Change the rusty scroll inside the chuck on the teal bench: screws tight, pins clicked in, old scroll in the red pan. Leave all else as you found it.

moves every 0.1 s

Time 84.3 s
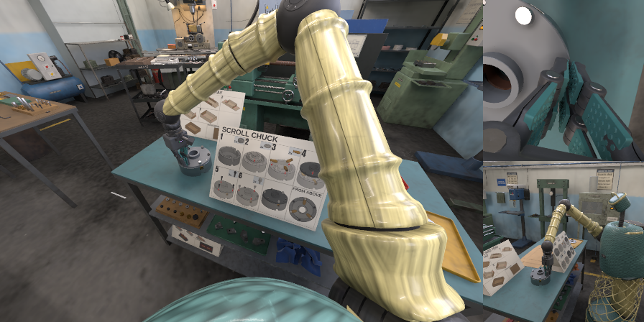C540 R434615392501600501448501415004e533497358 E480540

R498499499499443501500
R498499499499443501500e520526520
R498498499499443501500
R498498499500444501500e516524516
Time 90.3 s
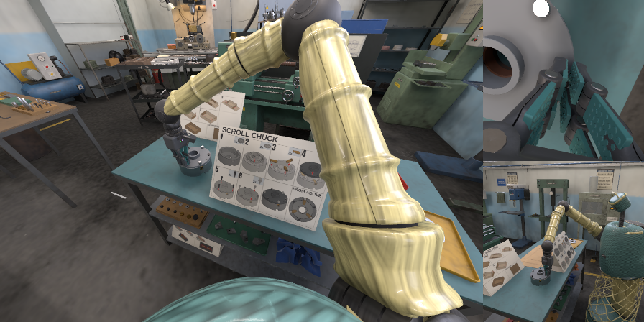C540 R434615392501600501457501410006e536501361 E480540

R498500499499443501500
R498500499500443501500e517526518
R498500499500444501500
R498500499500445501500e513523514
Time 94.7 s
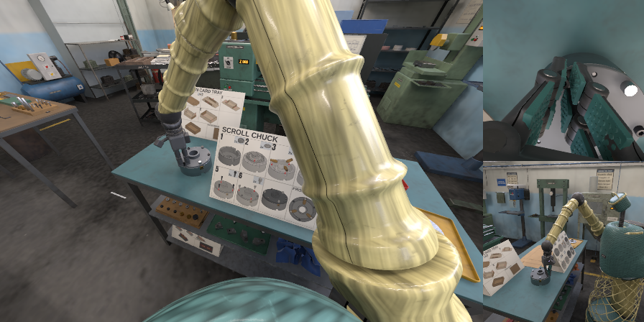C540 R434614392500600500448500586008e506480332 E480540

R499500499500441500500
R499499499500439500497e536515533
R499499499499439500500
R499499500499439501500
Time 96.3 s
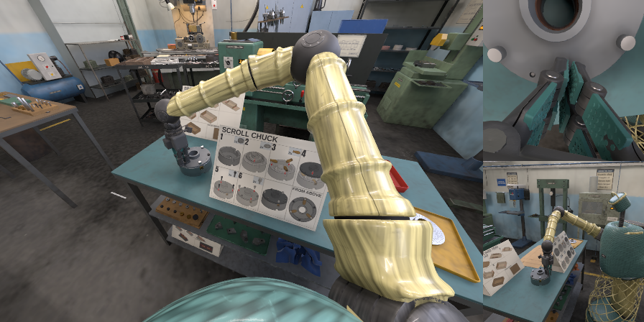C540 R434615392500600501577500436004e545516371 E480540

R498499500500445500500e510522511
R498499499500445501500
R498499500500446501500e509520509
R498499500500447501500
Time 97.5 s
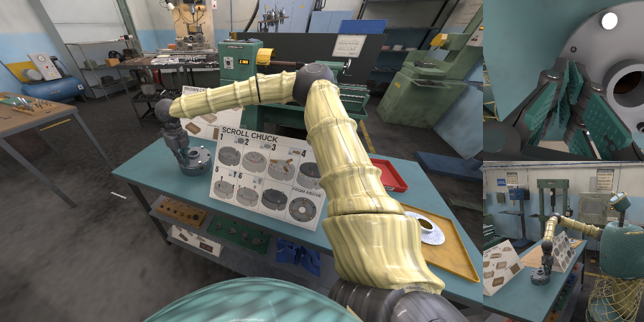C540 R435615392500600500561500579004e551532378 E480540

R498500500500531500500e497491496
R498501499500543500500
R500501499500549500500e496485494
R501499500500552500500e497485494
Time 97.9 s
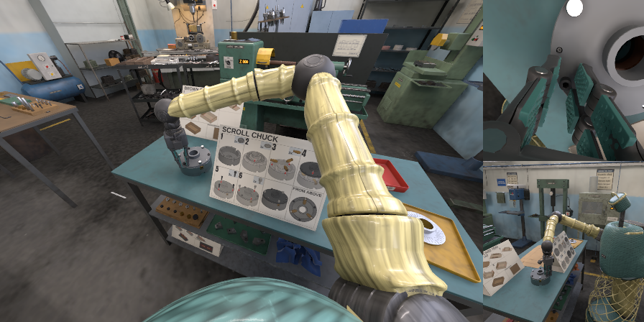C540 R434614392500600500594500533019e549526376 E480540

R500499500500554500500
R499499499500554500500e494482492
R499499499500554500500
R500500500500554500500e493482491
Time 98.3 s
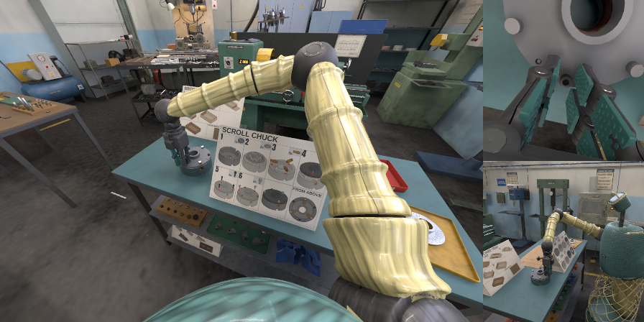C540 R434615392500600500589500454019e547519373 E480540

R501500500500554500500
R500499500500554500500e490479488
R500499499500554500500
R500499499500554500500e488479487
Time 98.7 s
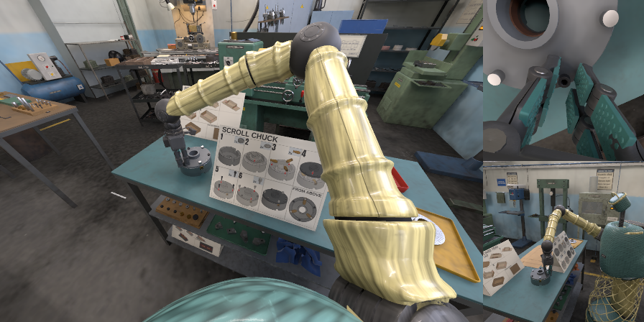C540 R434614392500600500538500407019e542509367 E480540

R500499500500554500500
R500500500500556500500e484478484
R499499500500558500500
R499499499500559500500e480477480
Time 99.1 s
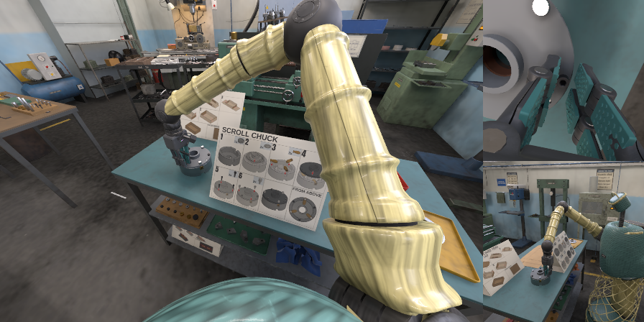C540 R434615392500600501448500415019e535500360 E480540

R500499500500560500500
R501500500499560500500
R500499500500560500500e474478475
R500499499500560500500
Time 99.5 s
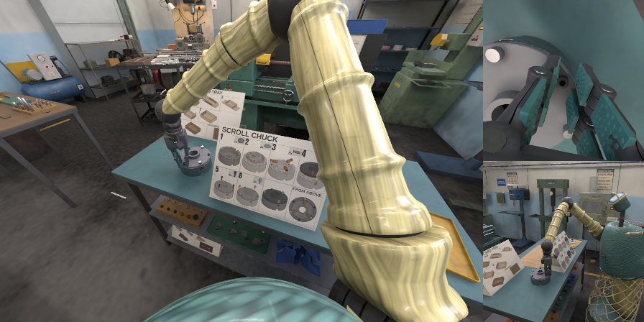C540 R434614392500600500403500476019e525490350 E480540

R500500499500560500500
R500500500500559500500e468483471
R500499500500559500500
R500499500500558500500e468488471
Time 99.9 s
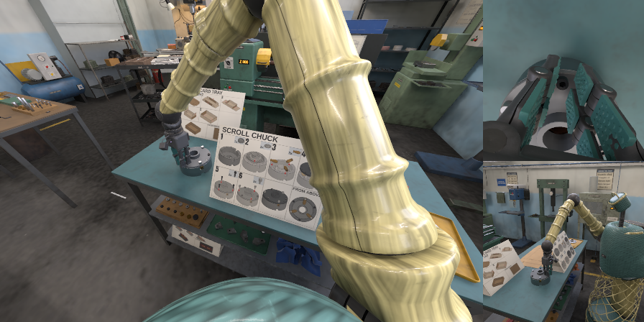C540 R434614392500600500428500570019e512482337 E480540

R500499500500551500500
R500500500500541500488
R500500500500513500500
R500500500500483500500e512503510
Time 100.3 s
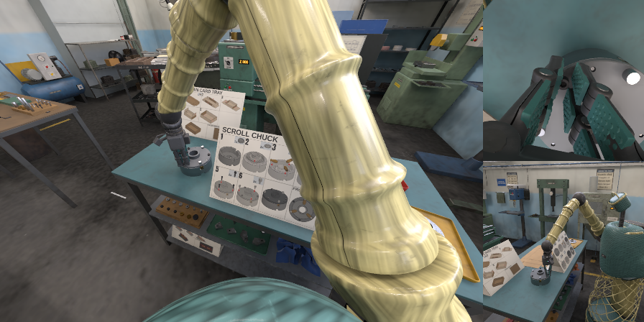C540 R434614392500600500476499597013e503480329 E480540

R500500500500459500500
R500500500500446500500e532510529
R499500500500441500500
R499500499500440500500e535516533
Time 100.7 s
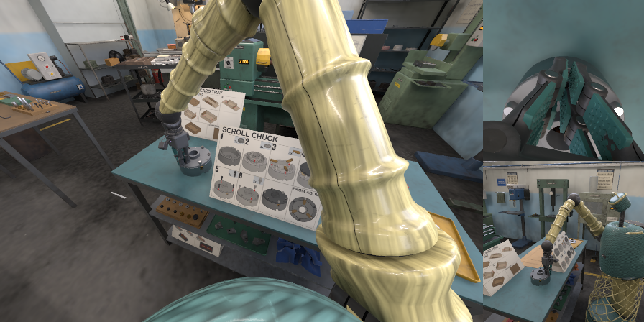C540 R434614392500600501417500556005e514483339 E480540

R499500499500439500500
R499500499499439501500
R499500499499440501500e532524530
R499500499499440501500
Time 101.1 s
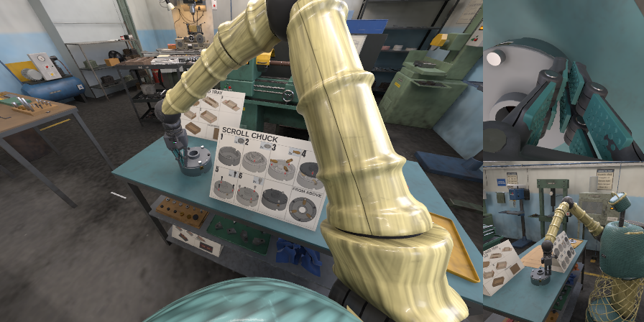C540 R434614392500600501405501470005e527491352 E480540

R499500499499440500500e527527526
R498500499500440500500
R498500499500441501500e522526522
R498500499499442501500
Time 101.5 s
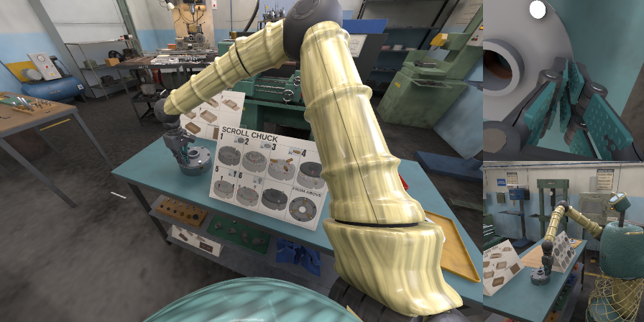C540 R434614392501600501453501412005e537502362 E480540

R499500500499444500500e518526519
R498500500500445500500
R498500499500446501500e514524515
R498500499500445501500
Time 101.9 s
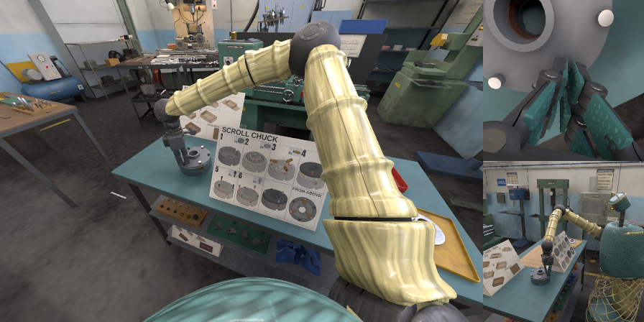C540 R434614392501600501543500410005e543512369 E480540

R498500500499445501500e512523513
R498500500499445501500
R498500500500445501500e510522511
R498500499500445501500
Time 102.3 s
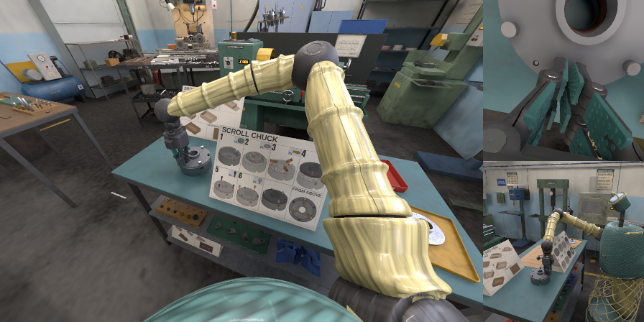C540 R434614392500600500595500470005e547521374 E480540

R498500499500446500500e507520509
R498500499500447500500
R498500500500447501500e506518507
R498500500500451501500
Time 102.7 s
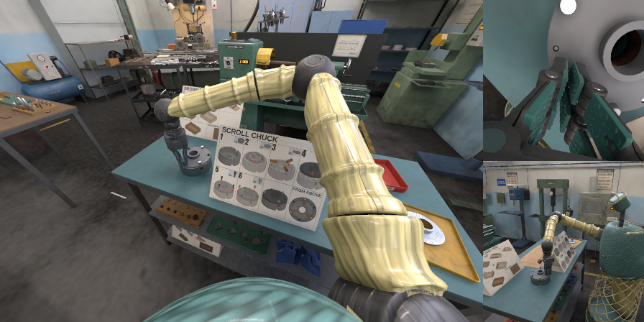C540 R434614392501600501588499547005e550528377 E480540

R498500500500458501513e505514505
R498500500500481501500
R499501500500512501500
R500500499500534500500e497491497
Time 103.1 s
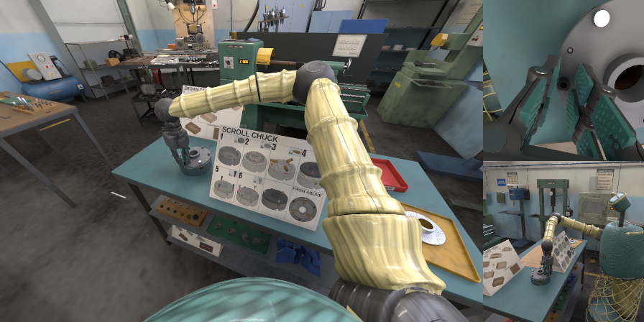C540 R434614392500600501573500568019e551530377 E480540

R500499499500546500500
R499500500499551500500e495485494
R500500500499552500500e495485494
R500500500500554500500
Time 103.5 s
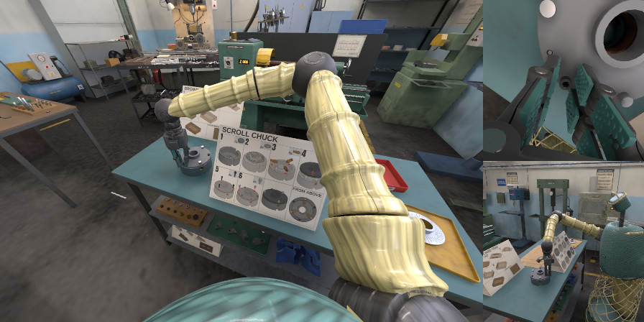C540 R434614392500600500599500512019e549524375 E480540

R500499499500555500500e494481491
R500499499500554500500
R500499500500554500500e492482491
R500499500500554500500
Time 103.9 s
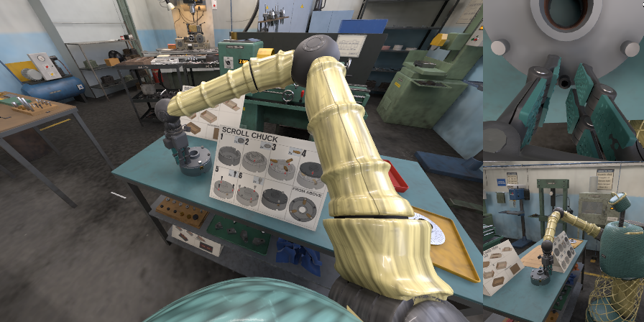C540 R434614392500600500570500428019e546516371 E480540

R500500499500554500500e490481489
R499499499500554500500
R500499500500554500500e487479486
R500499500500555500500
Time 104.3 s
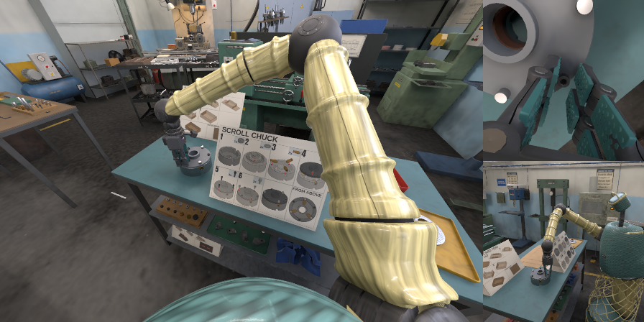C540 R434614392500600501495501400019e541507366 E480540

R500500499499556500500e484478484
R500499500499557500500
R500499500500557500500e480477480
R500499500500558500500
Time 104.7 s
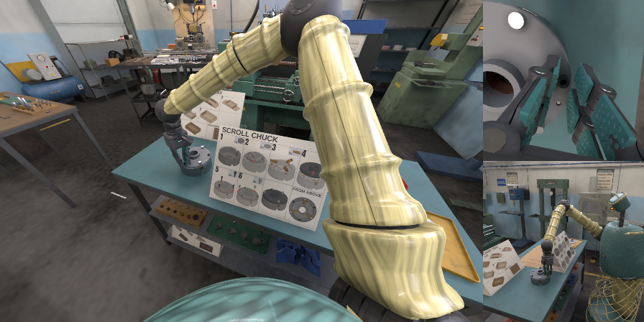C540 R434614392500600500422500437019e533497358 E480540

R500500499500559500500e476478476
R500499500500560499500
R500499500500560499500e471479473
R499499500500560500500
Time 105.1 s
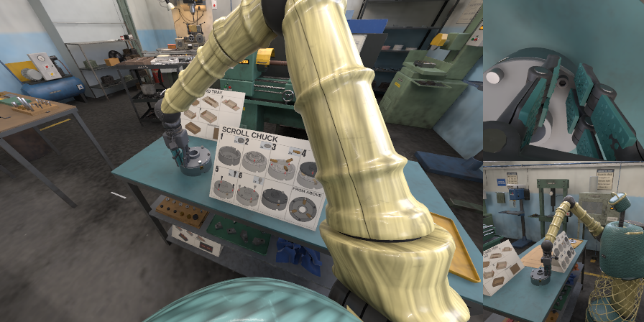C540 R434614392500600500402500521019e522487347 E480540

R500500500500560500500e469483471
R501500500500559500500
R500499500500555500500e469488471
R500499500500547500500
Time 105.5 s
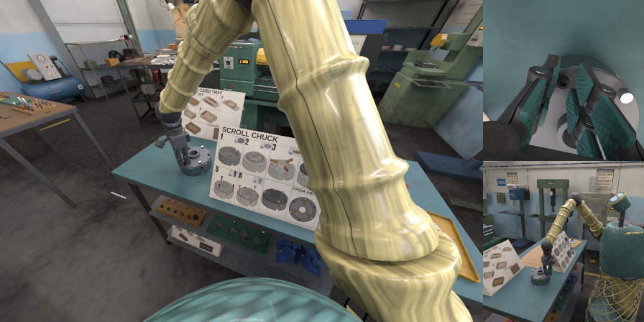C540 R434614392500600500453500588019e508481334 E480540

R500500500500533500500e480495483
R501500500500516499500
hold
hold
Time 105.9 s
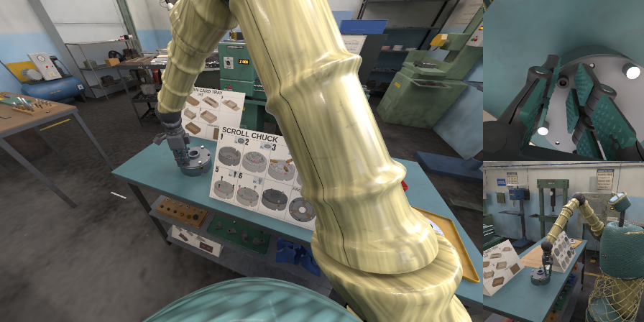C540 R434614392500600500483500598019e502480329 E480540

hold
R499500499500500500481
hold
R500500500
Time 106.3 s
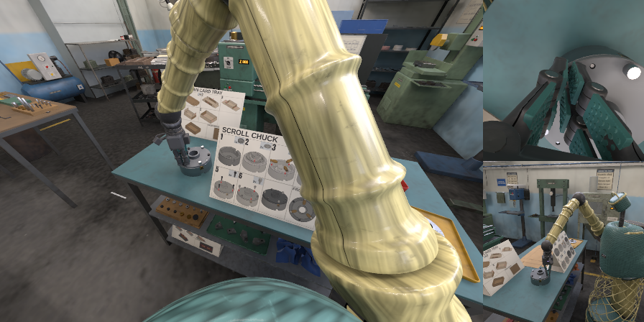C540 R434614392500600500483500598005e502480329 E480540

hold
R500500500501494500500
R500500500500480500500e514502511
R499500500500465501500
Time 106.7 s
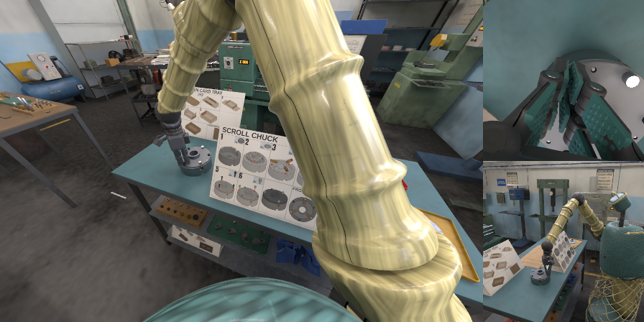C540 R434614392501600501463500593004e504480331 E480540

R499500500499452501500e532509527
R499500500500444501500
R499500500500440500500e536516533
R499500499499440500500
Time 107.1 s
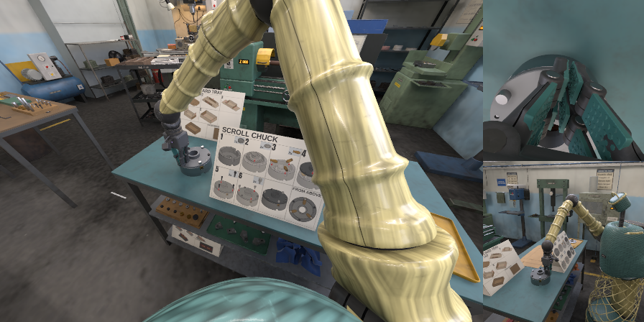C540 R434614392501600501407500536004e517485342 E480540

R499500499499441501500
R499500499499440501500e532524530
R499500499499440501500
R499501499499441501500e528527528
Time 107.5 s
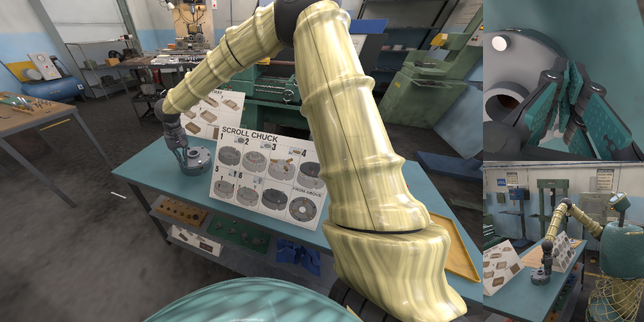C540 R434614392500600501414501450004e530493354 E480540

R499501499499442500500
R498501499499442500500e521527523
R498501499499443501500
R499501499499443501500e519526519
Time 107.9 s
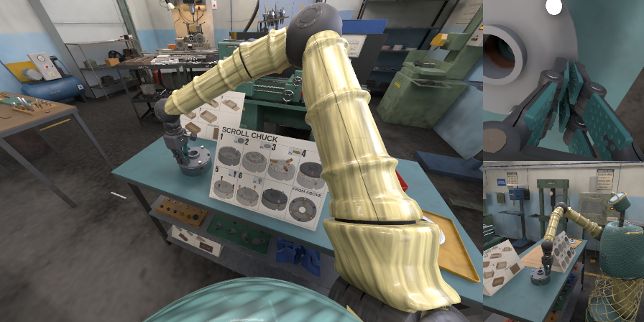C540 R434614392500600500481500402004e538504363 E480540

R499501499500444501500
R498501499500445501500e514524515
R498501499500446500500
R498501499500446500500e511524513
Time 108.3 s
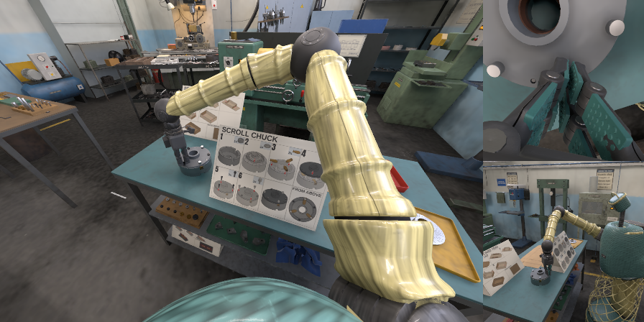C540 R434614392501600501550500414004e544513369 E480540

R498501499500445501500
R498501500499446501500e510522511
R498502500499446500500
R498502500500445500500e507521510
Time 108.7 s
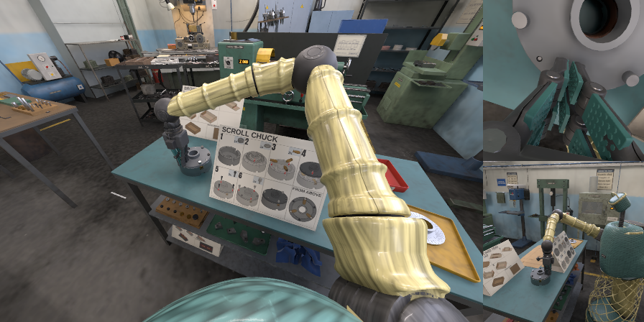C540 R434614392501600500599499487004e548522374 E480540

R499502499500446501500
R499502499500447501500e506519508
R499502500500449500500
R498502500500454500500e503516506
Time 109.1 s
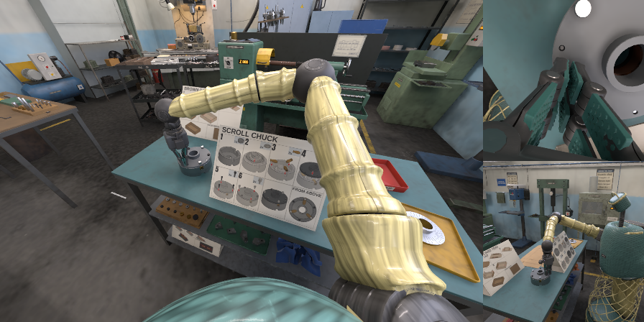C540 R434614392500600501585500553004e551529377 E480540

R498502499500463500500
R498502499500478500500
hold
hold
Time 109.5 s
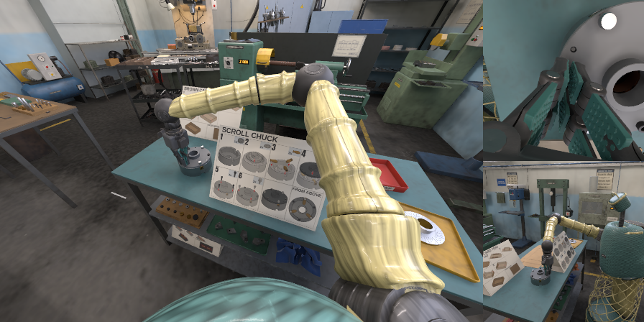C540 R434614392500600501561499579004e551532378 E480540

hold
R499500500
R499499500
hold
R498498499
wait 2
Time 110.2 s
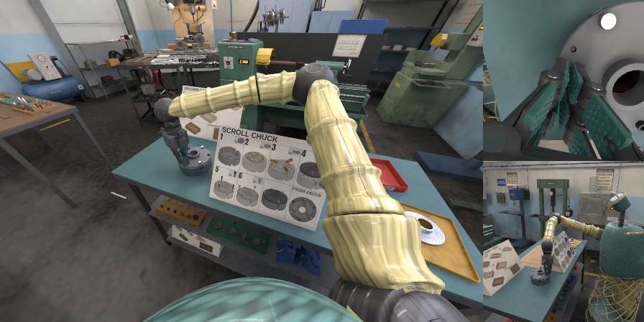C540 R434614392501600501561499579004e551532378 E480540

R500500500500500500500
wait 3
R499500499500500500518
hold
hold
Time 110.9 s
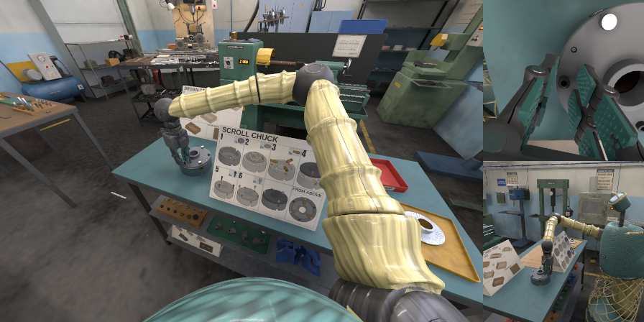C540 R434614392500600500561499579024e551532378 E480540

hold
hold
hold
R499497500500513501500
R499494501500528501500e499491497
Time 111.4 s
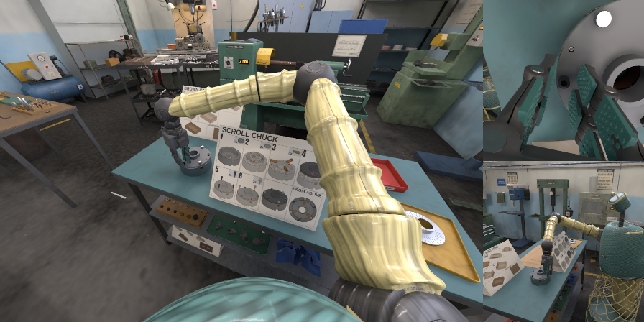C540 R434614392500600500567500575024e551531378 E480540

R499492501500541500500e497487495
R500493500500549500503e496483493
R500493500500552500500e496481492
R500492501499552500500e495481492
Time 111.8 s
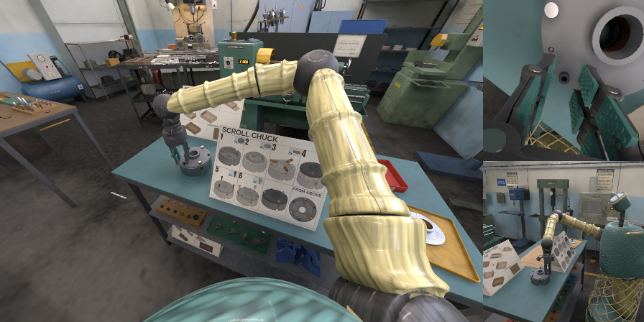C540 R434610393500600500600500506027e550524375 E480540

R499493505499553500500e493481491
R499495509500553500500e492482491
R499495511500553500500e491482491
R499494512500552500500e490482491
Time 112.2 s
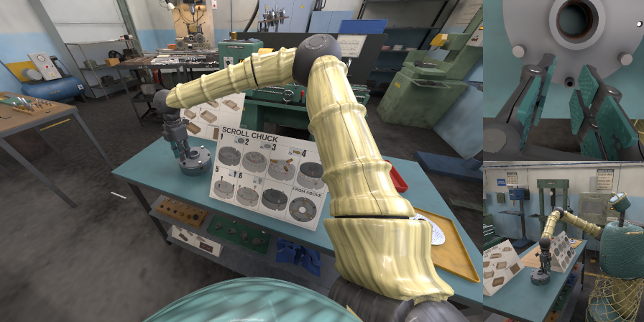C540 R434608396500600500580500440027e547516371 E480540

R498494511500552500500e489482490
R498495511500553500500e488483489
R499497513500553500500e487484489
R499499514500553500500e485485490
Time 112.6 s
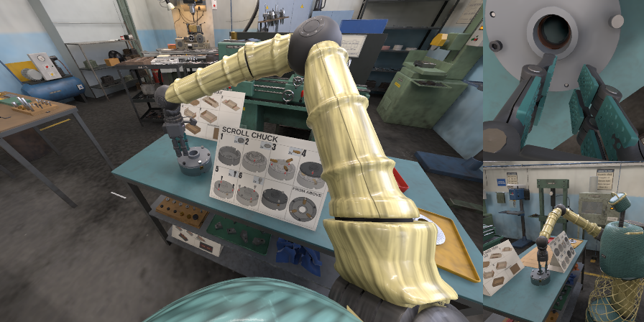C540 R433606401500600500514500401027e542508367 E480540

R498500515500553500500e484486490
R498501514500553500500e482486490
R499501514500552499500e481487489
R498501514500553500500e480487488
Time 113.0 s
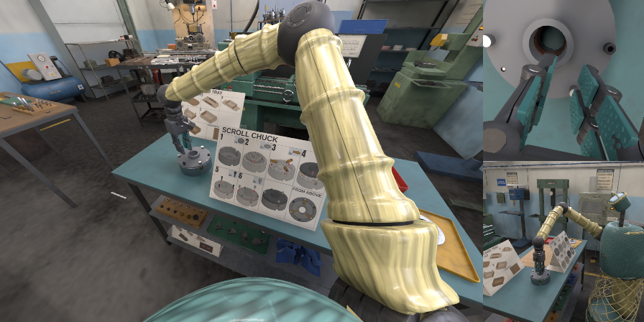C540 R433606407500600500439500420027e534503362 E480540

R498501514500553500500e480488488
R499502514500553500500e478489487
R499502513501553499500e477489487
R498501513501552500500
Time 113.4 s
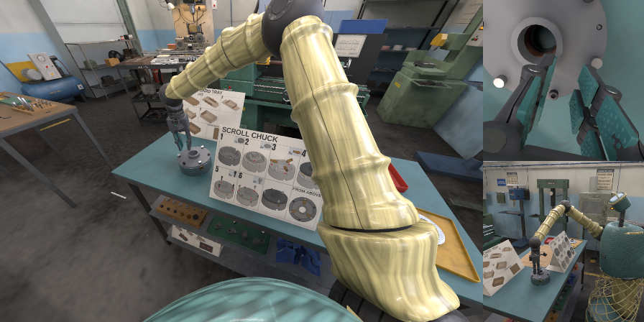C540 R432607414500600500400500497027e525498357 E480540

R498501513500553500500
R499502512500553500500e474494486
R499501511500553500500e475494486
R500501508500552500500e475494485
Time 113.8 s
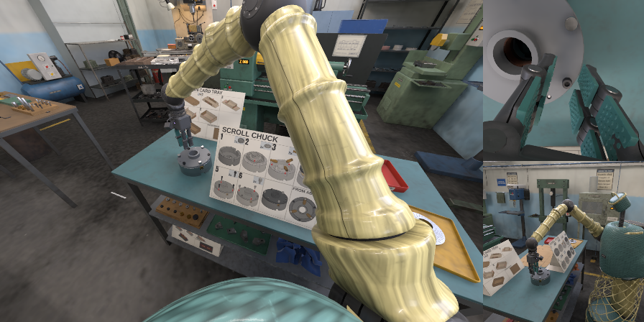C540 R431608419500600500428500569027e514495351 E480540

R500501507501553500500e474494484
R499501506501552499500e474495484
R499500507500544500500e477497487
R499501506500534500500e481500490
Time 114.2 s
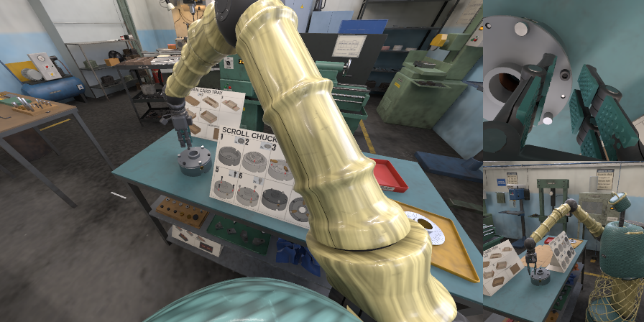C540 R431608422500600500484500599027e504493345 E480540

R500501504500519500500
R500500501
hold
hold
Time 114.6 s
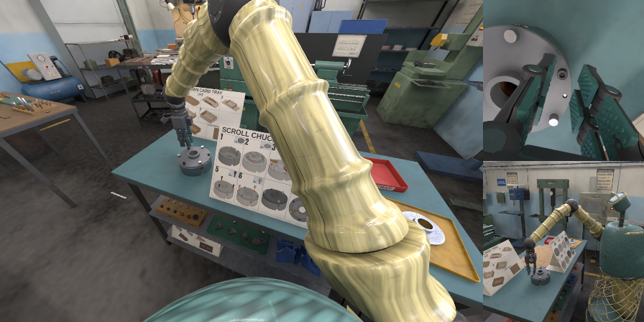C540 R431608423500600500501500600027e501493344 E480540

R501506500500500500493
R502513500
R501516500
R500514499
